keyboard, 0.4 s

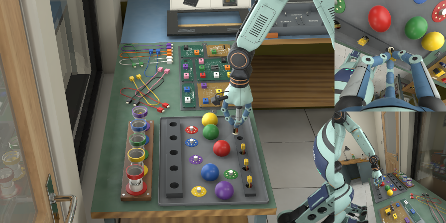R 197 979 1374, -1 100 1, 1 -1 100, 6, tips 0 -7 146, 12 6 146, -12 6 146. Base. Camera 1061, -2 56 83, 100 3 0

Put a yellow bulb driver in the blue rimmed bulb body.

> a89 r34 w1 x6 index 0 0 1
